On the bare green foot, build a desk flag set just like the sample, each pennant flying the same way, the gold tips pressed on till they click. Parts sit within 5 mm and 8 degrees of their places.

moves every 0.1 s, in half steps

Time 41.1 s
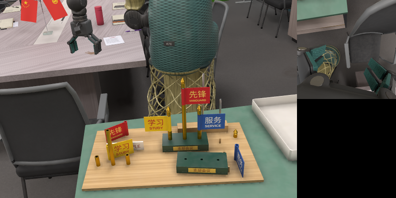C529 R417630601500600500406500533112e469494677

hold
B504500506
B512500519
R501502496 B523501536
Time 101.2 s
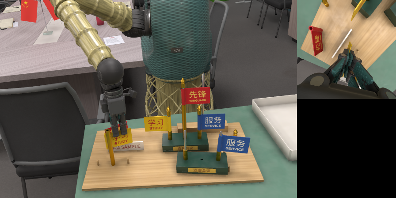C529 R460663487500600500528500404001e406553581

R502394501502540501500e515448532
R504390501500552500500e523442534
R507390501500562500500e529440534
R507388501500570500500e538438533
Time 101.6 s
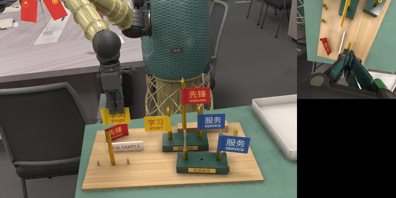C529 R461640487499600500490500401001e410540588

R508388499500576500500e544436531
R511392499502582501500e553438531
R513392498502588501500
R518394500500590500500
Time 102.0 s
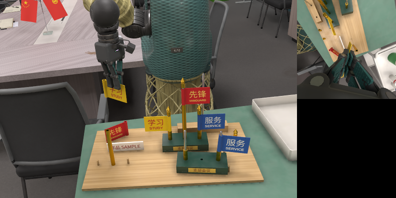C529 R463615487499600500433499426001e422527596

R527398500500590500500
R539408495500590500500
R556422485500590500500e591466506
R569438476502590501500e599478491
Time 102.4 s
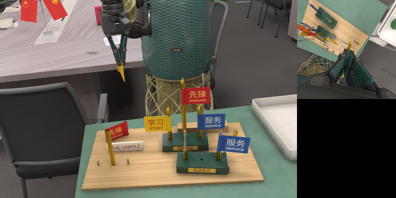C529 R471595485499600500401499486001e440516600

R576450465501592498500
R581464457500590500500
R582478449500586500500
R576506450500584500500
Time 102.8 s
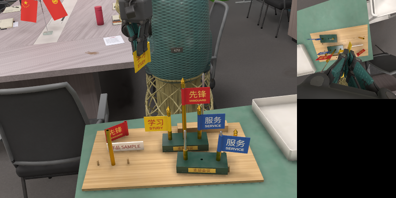C529 R488586476499600501414499552001e465516593

R564542458500582500500
R549576466500580500500
R535596475500578500500e555530471
R523608483499574502500e547526477
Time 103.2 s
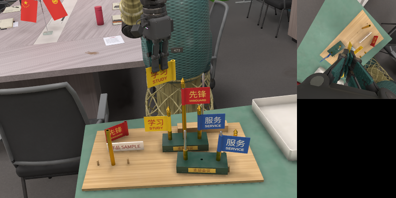C529 R500600468499600502460498592001e481523585

R514610491499568502500e544524480
R510610495497560500500e538526481
R505608497498548499500e533528481
R501594498500534500500e526526480
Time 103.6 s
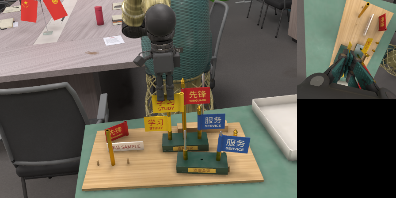C529 R503624466500600501504499600001e490530580

R500570500500520500500
R500548503500510500500
R499528502
R500516500
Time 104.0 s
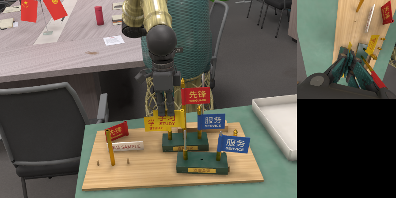C529 R503636466500600501515499599001e492533577

R500510500
hold
R500502503
hold
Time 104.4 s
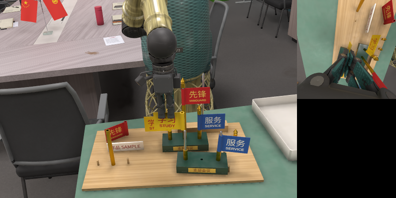C529 R502637466500600501514499599001e492533576

R500500500
hold
hold
hold
R506504505
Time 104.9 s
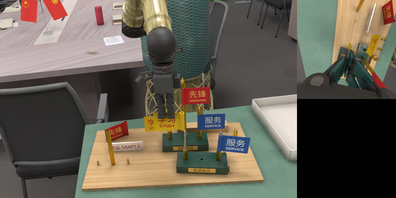C529 R502638466500600501514499599001e492533576

R511506509
R511506509499502502500
R506506505
R502508501500500500500
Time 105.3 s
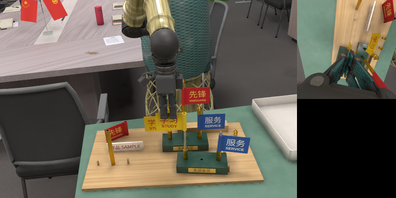C529 R504639468499600501515500599001e494533577

R500508500
R500508500
R502508501
R502506501
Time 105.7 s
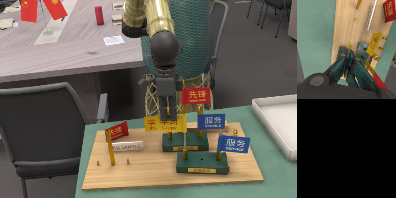C529 R504641468499600501515499599001e494534577

hold
hold
hold
R500510500
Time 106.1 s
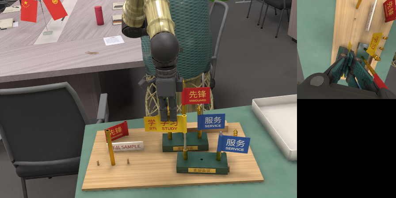C529 R504641468499600501515499599001e494534577

R500524500
R500544500
R500558500
R502558501
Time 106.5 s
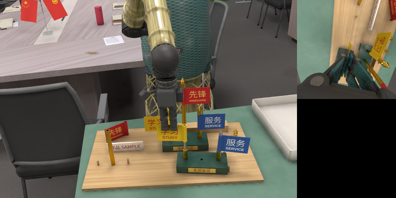C529 R504652468499600501515499599001e495537574

R502552501
R500536500
R500524500
R502514501
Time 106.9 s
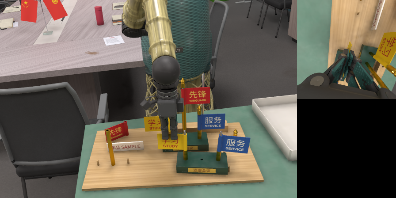C529 R504660468499600501515499599001e495541571

R502508501
hold
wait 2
R500500500500500500500
hold
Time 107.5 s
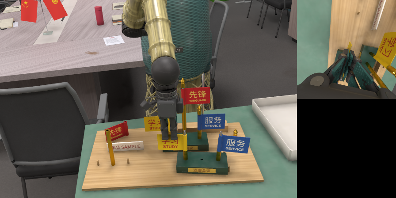C529 R504660468500600500515500599001e495541571

hold
hold
R500500500500500500524
hold
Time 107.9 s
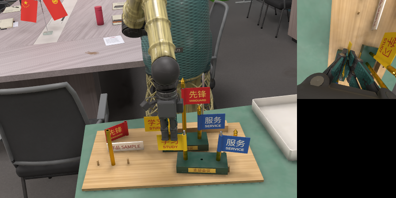C529 R504660468500600501515499599016e495541571

hold
hold
R502494501
R502486501
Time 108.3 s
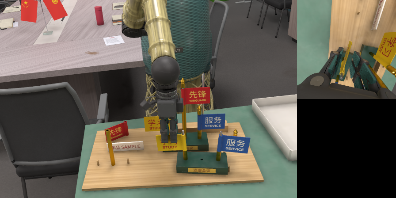C529 R504659468500600501515499599030e495540571

R502468501
R502446501
R493434508
R480440523
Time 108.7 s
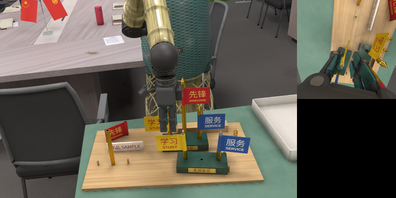C529 R503648469500600500515500599030e495536575

R464458541
R450482560502500501500
R441500573
R443512583
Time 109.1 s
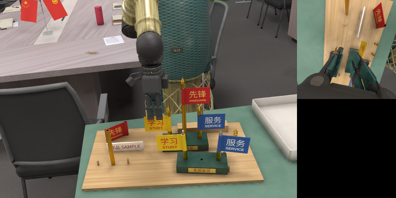C529 R492645483500600500515500599030e490525584

R452518588e472454547
R465518592e476458548
R476520596
R486522597500498500500
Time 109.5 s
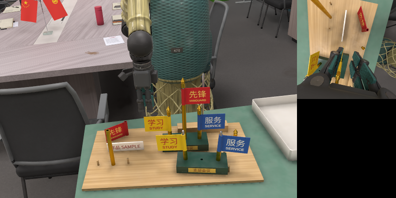C529 R485649504500600500515500599030e485516595

R495530594
R498544587502498501500
R501562575502496501500
R502578555
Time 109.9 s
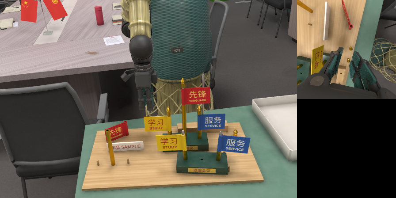C529 R485661522499600500512501599030e486511601

R499582534e495524463
R498570517e493526459
R501552508
R502532504
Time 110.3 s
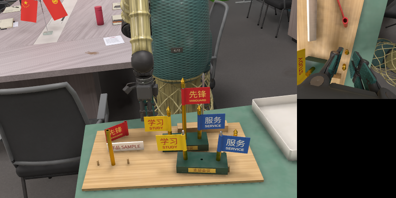C529 R485675525499600500512500599030e485517593

R502520501
R500512500
R500506500
R500502500
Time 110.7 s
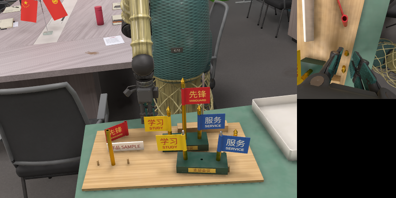C529 R485677525499600500512500599030e485518591

hold
hold
R500510500
R502520501
R502530501
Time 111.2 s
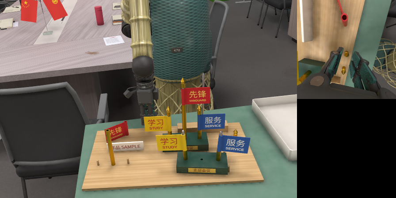C529 R485679525499600500512500599030e485520589

R500534500
R500532500
R500526500
R500516500
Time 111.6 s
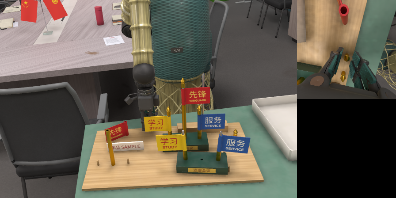C529 R485686525499600500512500599030e486524585

R502508501
hold
hold
hold
R500500500500500500470
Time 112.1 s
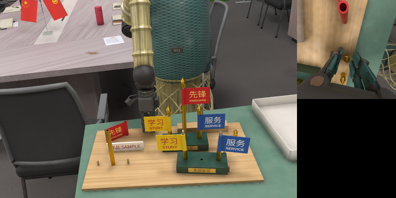C529 R485687526499600500512500599030e486524584

hold
hold
hold
hold
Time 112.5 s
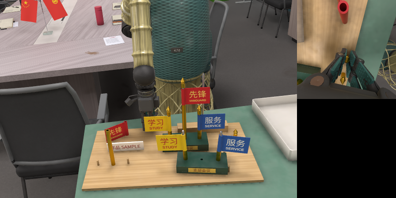C529 R485687525499600500512500599011e486524584

hold
R500492500
R500478500
R500460500
R500442497
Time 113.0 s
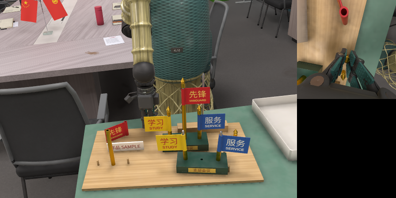C529 R485683525499600500512500599011e486522587

R502422489e494462546
R504408474
R504404459
R506410444
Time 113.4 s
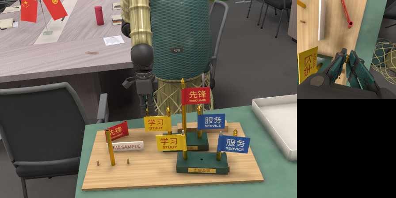C529 R485664520500600500512500599011e486514597

R508420430
R511428421
R517434417e503512484
R530442414e508520475
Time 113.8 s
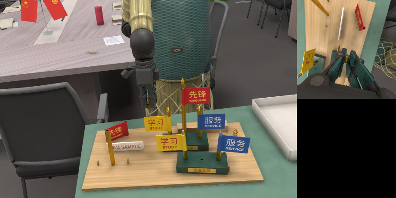C529 R488647503499600500512500599011e487514597

R541452414e518526468
R553460413
R561470418
R569480419
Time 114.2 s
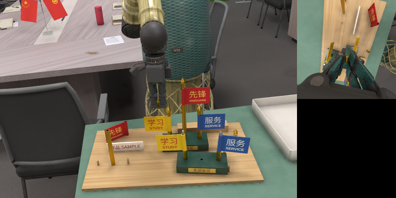C529 R499638485499600501512499599011e492521589

R569496425
R566516431e511556445
R550532446e490550448
R526540467e492536464
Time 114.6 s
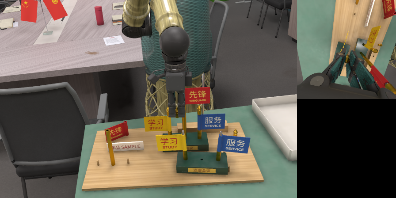C529 R512640469499600501512499599011e496533578

R512536486
R506526500
R502516501
R499510502
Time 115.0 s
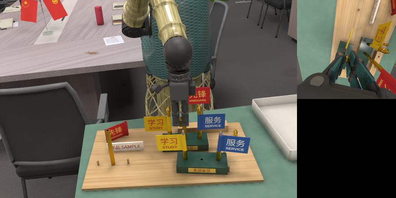C529 R514646468499600500512500599011e496536575

R499506502
hold
R502502501
hold
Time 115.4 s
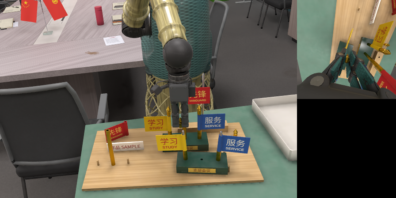C529 R514647468499600500512500599011e496536575

R500500500
hold
hold
R507502495
R511506491
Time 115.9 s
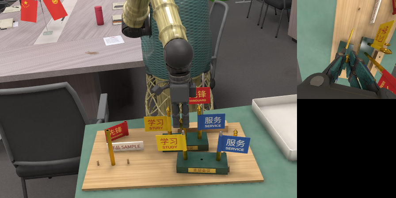C529 R514647467499600500512500599011e496537574

R509510492
R504508495
R501504498
R500504500
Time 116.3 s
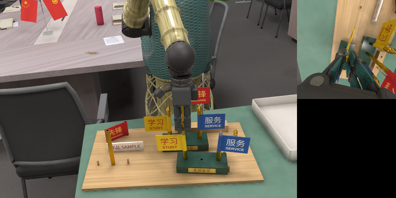C529 R515649466499600500512500599011e497539573

R500508500
R500510500
R500506500
hold
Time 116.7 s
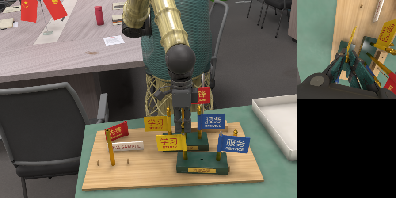C529 R515651466499600500512500599011e497539572

hold
R507502501
R511506502
R509510502
R504512501
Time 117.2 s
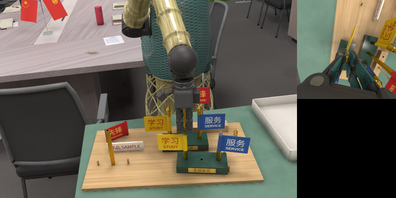C529 R517652466499600500512500599011e498540572

R502512501
R502516501
hold
R500518500
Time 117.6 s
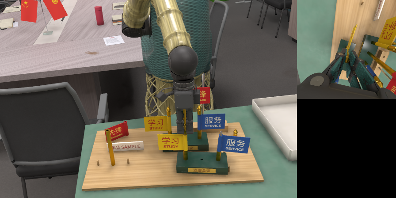C529 R517653466499600499512501599011e498540572

hold
hold
R502510501
R502504501
R500500500502500501500e493500499
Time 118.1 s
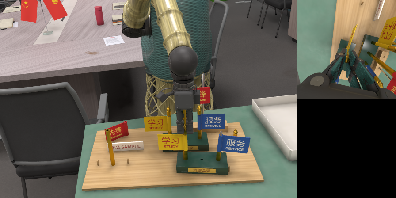C529 R517653466499600500512500599011e498540572

R499496502502500504500e487500497
Re487500497
R497496500
R497500500500500503500
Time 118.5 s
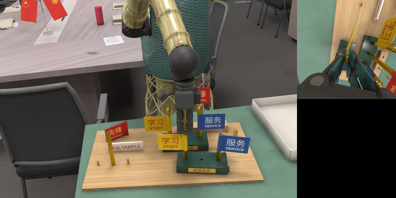C529 R517652466498600500512500599011e496540571

R500502500
Re500502497
hold
hold
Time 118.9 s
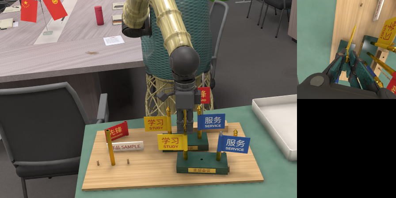C529 R517653466497600500512500599011e495540571

R499500502
R499500502500500503519
hold
hold
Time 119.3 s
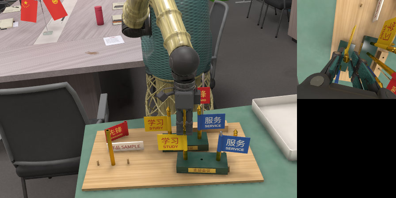C529 R517653467497600500512500599030e495540571

R501500498500500500500
R500498500
R500486500
R502470501
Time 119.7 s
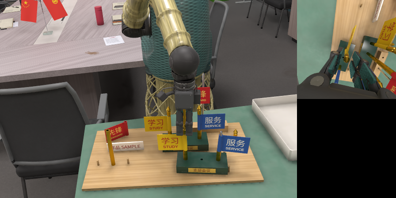C529 R517652466497600501512500599030e495540571

R499448504
R491434508
R469442523
R445464542
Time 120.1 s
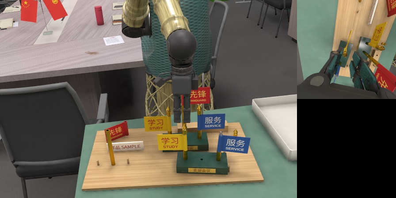C529 R514640469497600500512500599030e494533577

R426484554
R418502563501500498500e445450542
R422516570e444456539
R428524575501500498500
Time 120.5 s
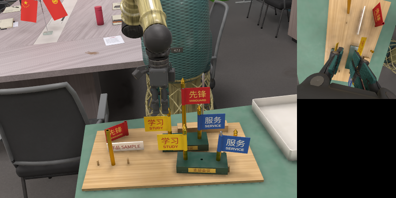C529 R497639482498600500512500599030e483522586

R450530584
R473536594
R502540595500500500500
R523542595e508476536
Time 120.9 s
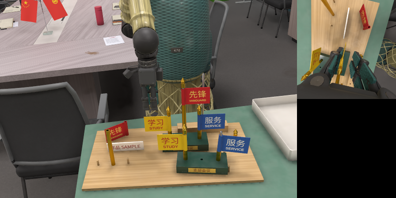C529 R490647502499600500512500599030e479514596

R537548588501500498500e516484525
R541556581e525492514
R538570568e530504497
R533578556e529516483
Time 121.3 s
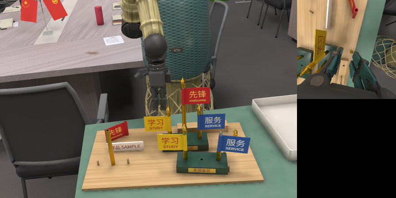C529 R498660520499600500512500599030e484512599

R521576537e522524472
R510564519e513526467
R505544507
R502530504
